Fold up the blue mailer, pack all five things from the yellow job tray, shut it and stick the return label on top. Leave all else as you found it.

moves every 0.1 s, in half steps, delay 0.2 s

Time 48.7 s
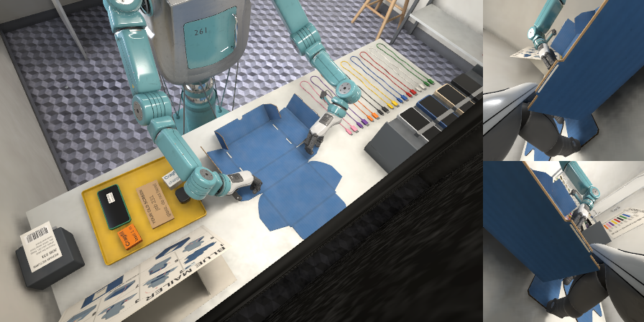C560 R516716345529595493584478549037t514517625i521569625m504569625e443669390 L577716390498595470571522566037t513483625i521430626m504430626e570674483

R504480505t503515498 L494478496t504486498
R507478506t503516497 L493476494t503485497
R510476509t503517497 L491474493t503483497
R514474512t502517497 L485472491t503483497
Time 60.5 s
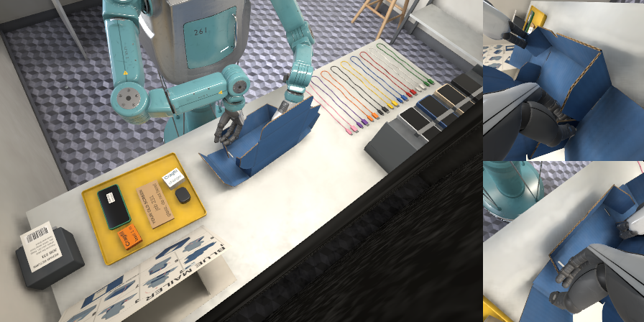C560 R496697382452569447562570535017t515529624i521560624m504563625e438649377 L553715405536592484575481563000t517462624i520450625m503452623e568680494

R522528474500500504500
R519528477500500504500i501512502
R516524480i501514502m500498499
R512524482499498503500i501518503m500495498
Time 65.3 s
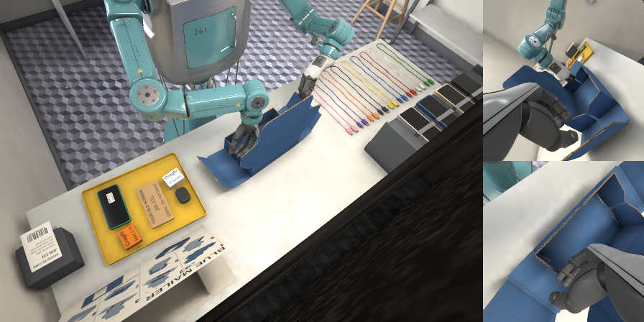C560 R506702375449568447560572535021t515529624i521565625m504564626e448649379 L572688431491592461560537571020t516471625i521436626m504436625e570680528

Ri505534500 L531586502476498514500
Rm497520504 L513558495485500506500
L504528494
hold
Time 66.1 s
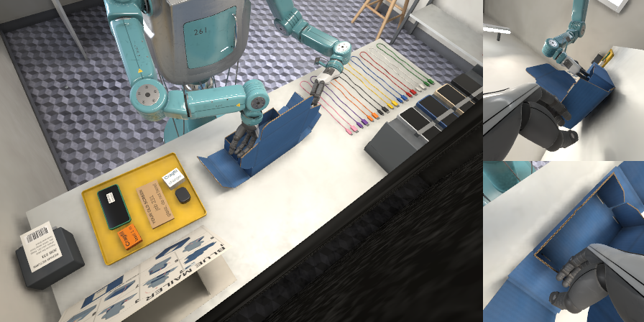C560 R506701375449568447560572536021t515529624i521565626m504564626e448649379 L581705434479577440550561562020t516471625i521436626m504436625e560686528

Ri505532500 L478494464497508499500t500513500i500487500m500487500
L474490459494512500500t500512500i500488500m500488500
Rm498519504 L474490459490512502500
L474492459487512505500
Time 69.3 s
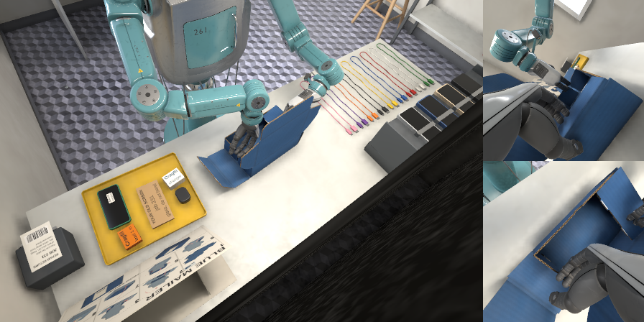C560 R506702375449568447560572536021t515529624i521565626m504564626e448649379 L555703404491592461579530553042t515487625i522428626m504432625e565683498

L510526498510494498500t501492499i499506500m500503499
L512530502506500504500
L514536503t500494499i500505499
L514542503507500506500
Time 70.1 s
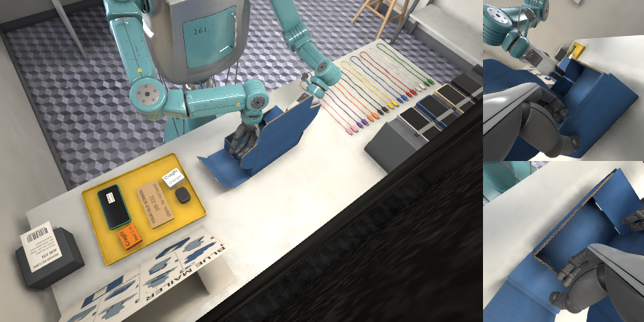C560 R506701375450569447560571535021t515529624i521565625m504565625e448649379 L556706403492594466576528559035t515479624i521427625m504429624e565683498

L515556505
L514556507m501508500
Ri505525501 L513556505
Rm499516504
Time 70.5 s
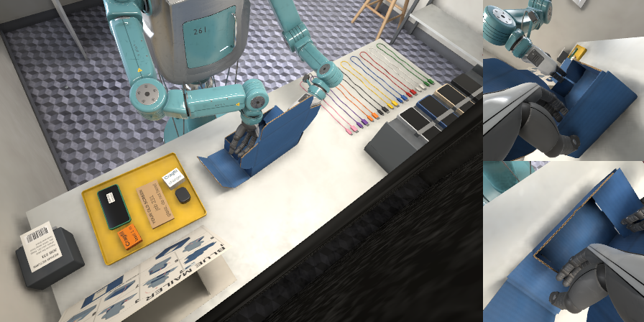C560 R506701375450569447561571535021t515529624i521565626m504566625e448649379 L556707404489593466575530558038t515478624i521425625m503425625e565683498

hold
L512554504514500492500
Ri504524501m498515504
hold
hold
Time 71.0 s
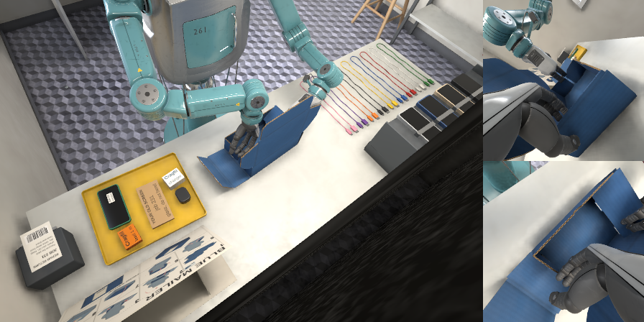C560 R506701375450569447561571535021t515529624i521565625m504565625e448649379 L557707404489593466576530558039t515478624i521424625m503425625e565683497

Ri504524502
hold
hold
Rm498515505
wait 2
Ri504523503m499515504
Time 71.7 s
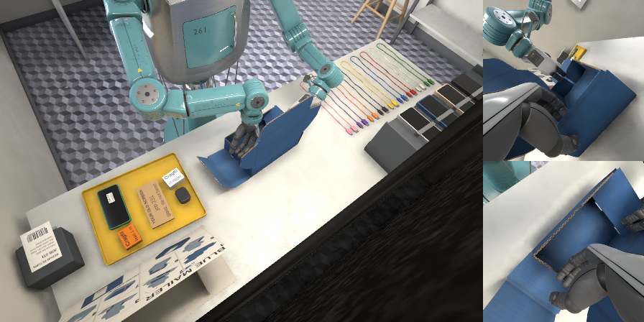C560 R506701375450569447561571535021t515529624i521565625m504565626e448649379 L557707404489593466576530558039t515478624i521424625m503425625e565683497

hold
hold
hold
hold
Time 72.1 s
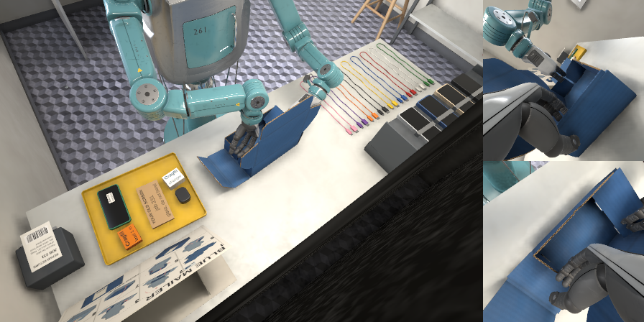C560 R506701375450568447560571535020t515529624i521564626m504564626e448649379 L557707404489593466576530558039t515478624i521424625m503425625e565683497

Rm498514503
Ri504523501
hold
hold
Ri504524501 L511554506
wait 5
Ri504524502m499515504
hold
hold
hold
Ri504525501m499516503
hold
Ri504525502
Rm498515504
hold
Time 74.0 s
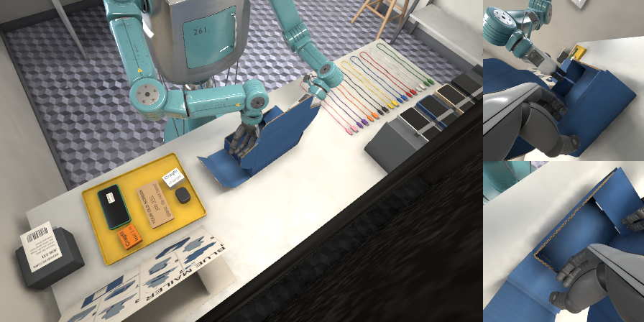C560 R506702375450568447560572535021t515529624i521564624m504564625e448649379 L557707404489593466576530558039t515478624i521424625m503424625e565683498

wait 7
Ri504523502
Ri504523503m498514505
hold
hold
hold
hold
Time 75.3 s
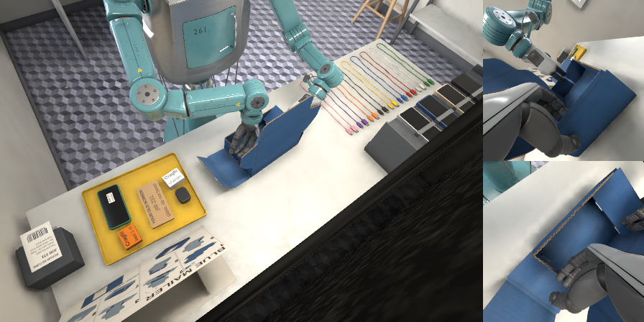C560 R506702375450568447560572535020t515529624i521564626m504564626e448649379 L557707404489593466576530558039t515478624i521424625m503424625e565683498

hold
Ri504524501m499514503
hold
hold
hold
hold
Rm499515503
hold
hold
Ri504525501m498515504
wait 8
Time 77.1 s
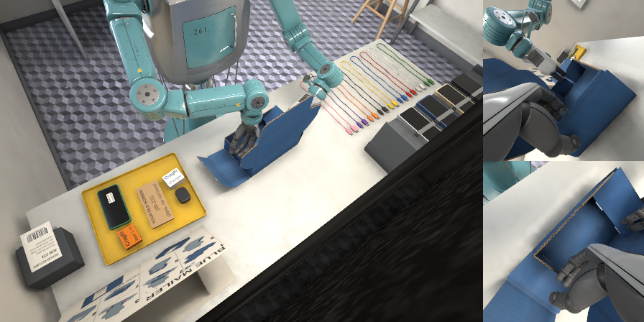C560 R506702375450568447560572535021t515529624i521564625m504564625e448649379 L557707404489593466576530558039t515478624i521424625m503424625e565683498

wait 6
Ri504525502
hold
hold
hold
Rm499515504
hold
hold
hold
hold
hold
Ri504525503
hold
Rm498515504
Ri504525501 L510554504
hold
hold
hold
Ri504525501
hold
hold
L510550504
L504528500512498493500
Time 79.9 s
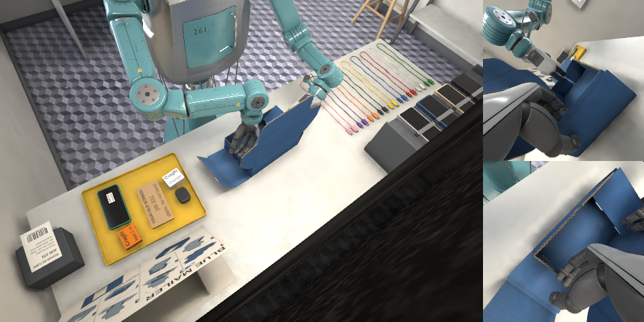C560 R506702375450568447560572535021t515529624i521564626m504564626e448649379 L557707404489593466576530558039t515478624i521424625m503424625e565683498

Ri504524500 L498504496511498491500
L495494493507498491500
Ri504525501 L498490494
L498492496500498496500i500504499
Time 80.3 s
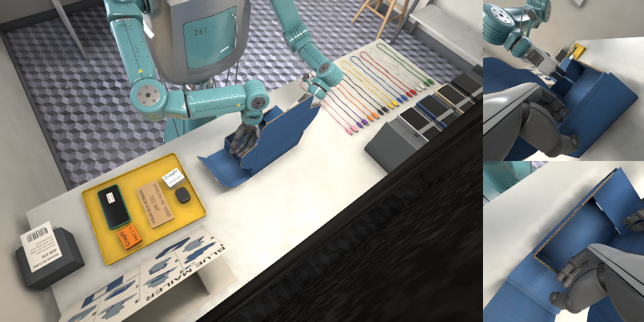C560 R506702375449568447560572536019t515529624i521564624m504563625e448649379 L556706403493595469576526560035t515479624i521428625m504429626e566683497

Ri504525503 L498498496498500496500t500495500i500504500m500505500
L498504496498500496500i500504500m500504500
Rm498517504 L500508496501500497500t501493499i500505499m500504499
L500514496505500496500i500505499m500505499
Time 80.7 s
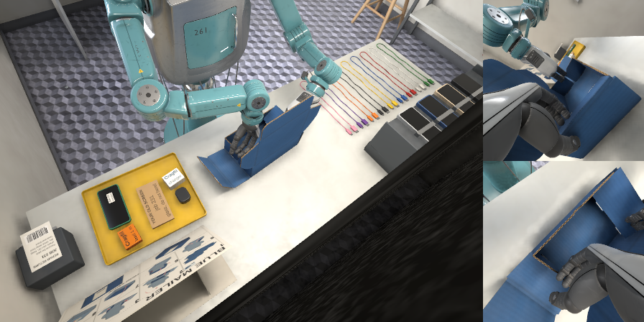C560 R507702375449568447560572536020t515529624i521564624m504563625e448649379 L556704403496595468576524560029t515479624i521434625m504436625e566683497

L500520496508500492500m500504499
Ri503525502 L500526496510500492500t500495500i500503500
Rm498517503 L500532496511500495500t500496500
Ri503524502 L500538496511500495500i500502500
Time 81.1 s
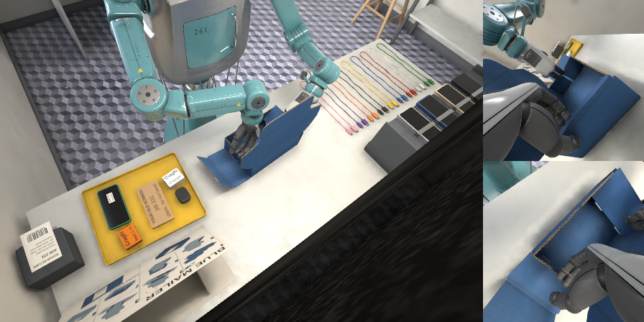C560 R506702375450568447560572535021t515529624i521565625m504564625e448649379 L555705403500596470577519561028t515479624i521435625m504437625e566682496

Ri503524502 L501544497t500496500i500501500m500502501
Ri503524503 L504542498507500497500t500497499m500501501
Rm499516504 L504518498
Ri503525503m499516505 Lt500501500i500499500
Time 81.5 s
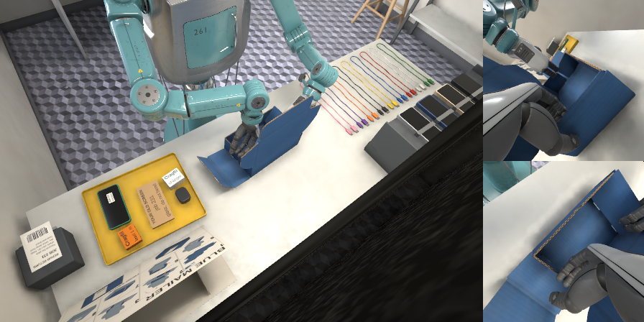C560 R506702375450569448560572536020t515529624i521564625m504564624e448649379 L555710403502597475577515562025t515477624i521436625m504438625e566682495

hold
hold
Ri503525501 L504510500501500502500t500494500i500499500m500499500
L507512501499500503500
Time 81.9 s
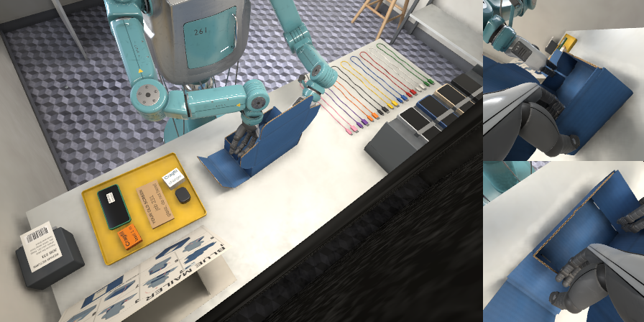C560 R506702375449568447560572536020t515529624i521563626m504565625e448649379 L555710403502597475577514562027t515478624i521435625m504438625e566682495

Ri503526501m498516504 L509516501499500507500t500494500i500499500
L510518502498500510500t500496499i500503499m500503499
Rm498516505 L510518502498502510500t501486496i500511497m501507498
L510520504499500507500t503476492i499518494m501511496
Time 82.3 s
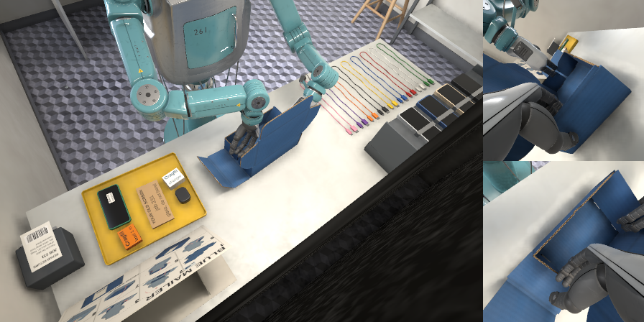C560 R506702375449568447560572536020t515529624i521563626m504564625e448649379 L556711403498596472577519561023t515473624i521434625m504435625e566683496

Ri504526501 L513520505500500506500t503476491i499519493m501512495
L513518505501500508500i499519494m500513496
Ri504527501 L510516504t503481493m500513495
Rm498517504 L508516503t503483494i500518493m500513495
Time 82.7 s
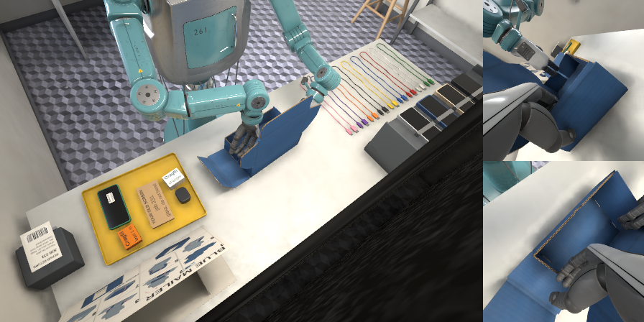C560 R506702375449568447560572536020t515529624i521563625m504564626e448649379 L557712404493595471576524560013t515465622i521437624m504437625e565683497

Lt504484495
hold
hold
R494518496t500505500i501504502m499499501 Lt503489496i498513495m501510496
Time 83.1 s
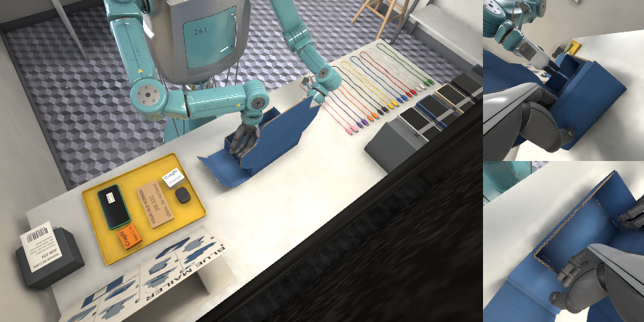C560 R506702375449568447560572536020t515529624i521564625m504564626e448649379 L557712404492595470576525560011t515464622i522438625m504437625e565683498

R494506496i500499501m500496500 Lt503492498i498511496m501509497
R494484496i500497500m500494499 Lt503494499i499510497m500510496
R502462504502500499500t500504500i500495500m500494499 L505516502t503496499i500511496
R523454529511498489500t500504500i500494500m500494500 L505518502502500499500t502497500i500510497m500509497
R546464554522496476500t500504500i500495500m500495500 Li499509497m501508497
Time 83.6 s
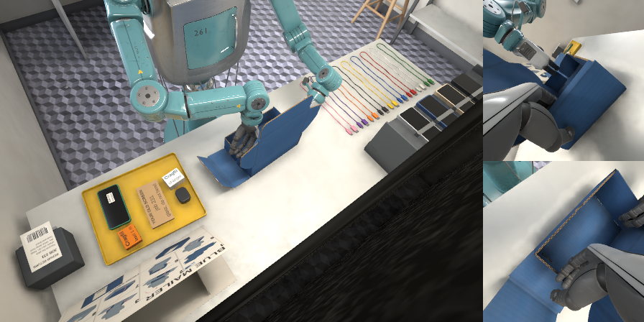C560 R505699375449568448559572536012t515534624i521561625m504559625e448648379 L558712404492595471576525560011t515464622i521438625m504438625e566683498

R564478577533496465500t500504500i500494500m500495500 Lt502497499i499508497
R574488590538496461500t500504500i500494500m500496500 L506518504i499506498m500506498
R577494596541494457500t500504500e508532518
R578498593541494457500t500502500i500498499m500499500 L506518504m500505498
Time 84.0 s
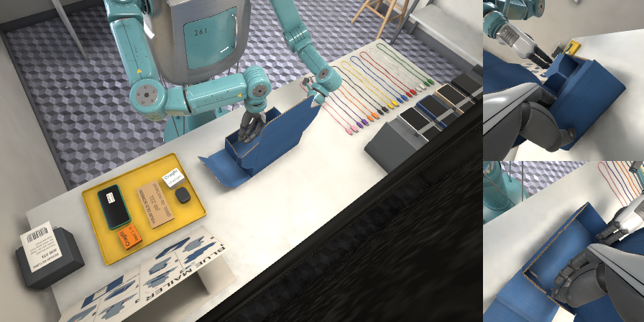C560 R516693388465585460570552549000t516539624i521554626m504552625e450650380 L558713404492595471576525560012t515466622i521439624m505439624e566683498

R580502593537494459500t500505498i500495498m500498499 L503518503
R580510588533496465500t501510496i499492497m500496498 L503518503t501497500
R571520572521498478500t501509497 L503520503
R557526550t500503499i500497499m500499500 Lm500505499
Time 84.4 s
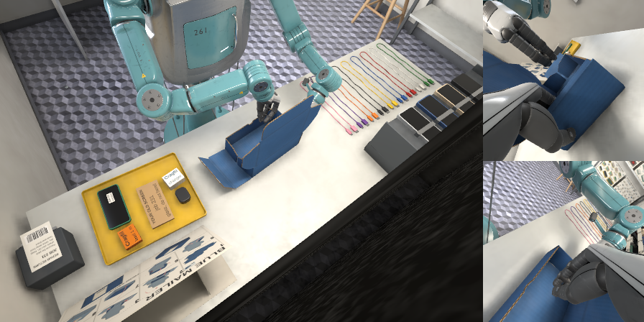C560 R533693409493599485578515561000t515541624i521551625m504550625e453659386 L558713404492595471576525560011t515466622i520439624m504440623e565683498

R533520527i500497499
R513510510499500498500t500502499
hold
hold
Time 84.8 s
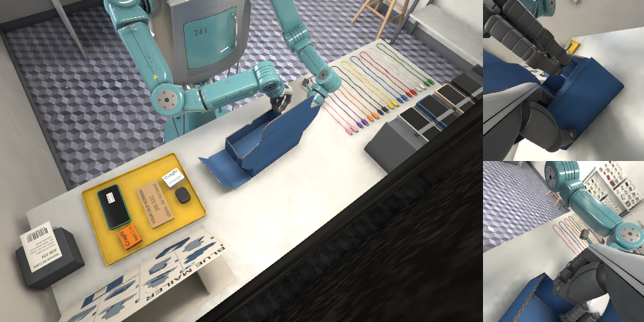C560 R543696418499600491578506562000t515541624i521551626m504549625e458661391 L558714404492595471576525560012t515466623i520439624m504439624e565683498

hold
hold
R502508499500498500500
R502514499502496499500
R502516499
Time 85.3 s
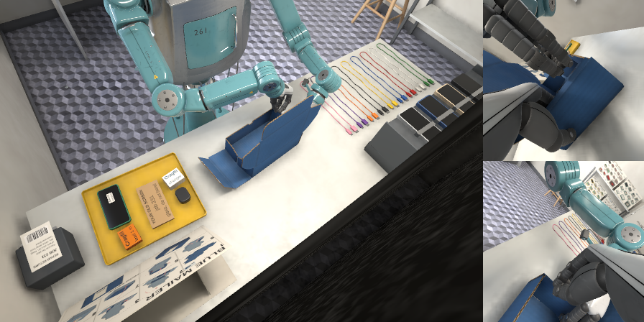C560 R543697418500600491578506562000t515541624i521551625m504549625e458661391 L558714404492595471576525560012t515467623i520439624m504439624e565683498

R501516497
R502518499
R502520499 Li500505499
R502522499
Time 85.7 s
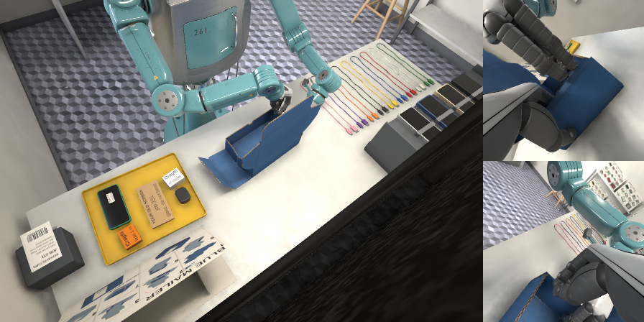C560 R544700418501600492577505563000t515540624i521550625m504549625e458663392 L558714404492595471576525560012t515467623i520440624m504440624e565683498

R500524500m500502500 Lt501494498i500506498m500506498
R500526500m500503501 Lt501493499
R497526499 Li500505499
R497526499
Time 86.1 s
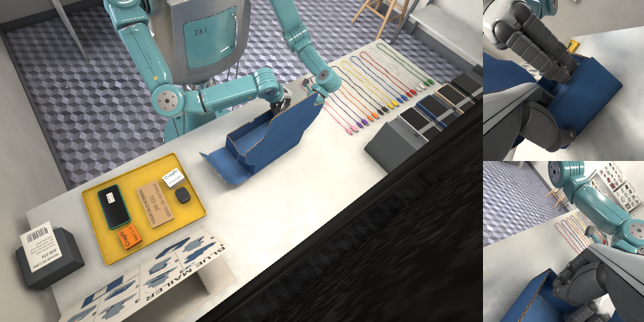C560 R544701418502600492577504563000t515540624i521549625m504546623e457663392 L558714404492595471576524560009t515466623i520442623m504442623e565683498

Lt501493498m500503500
Ri500499500 Lt501492498i500503499m500504500
R495522498
R494510496 Li500504499
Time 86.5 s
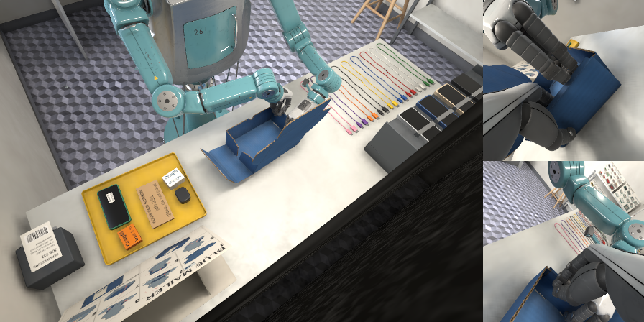C560 R545702418503600492577503564000t515540624i521550625m504546622e457664392 L558715405493595471576524560005t515465623i520445623m504445623e565683498

R495496498 Lt501491498
R497480499i500498499 Lm501504498
R501468502
R502476499 Lm501505498
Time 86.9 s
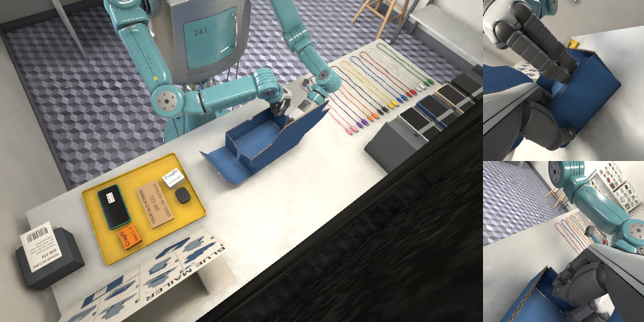C560 R544701418501600492577504563000t515540624i521550626m504548624e457663392 L558715405492595471576524560005t515465623i521445623m504445624e565683498

R502490499
hold
hold
hold
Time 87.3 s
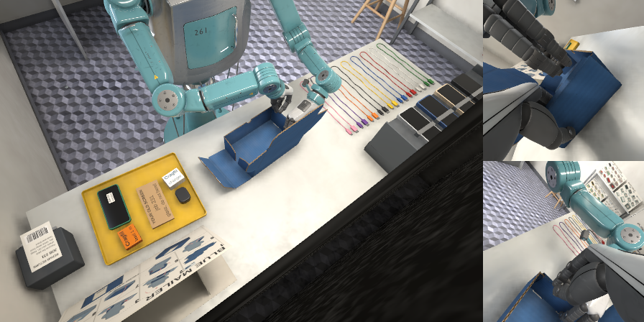C560 R544697418501600492577505563000t515541624i522551625m504549624e458661391 L558715404492595471576524560005t515464623i521444624m505444624e565683498

R500506500498500501500
R500512500
R500514500
R500514500
R500518500
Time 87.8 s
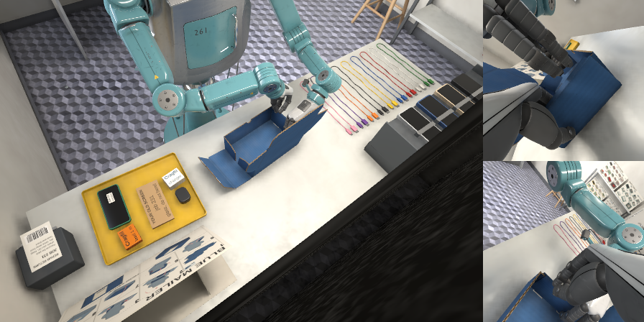C560 R544698418500600491577506563000t515541624i522551625m504549624e458662392 L558715404492595471576524560005t515464623i521444624m505444624e565683498

R500522500
R500526500
R499530498 L500508500
R499528498
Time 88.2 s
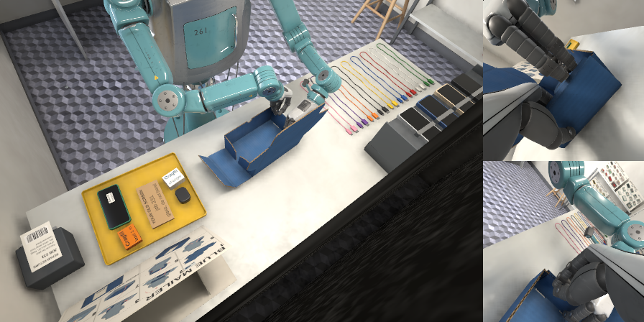C560 R544701418501600491577505563000t514540624i521549625m504548624e458663392 L558715405492596471576524560005t515464623i521444624m505444624e565683498

R497528497
R497528497
hold
hold
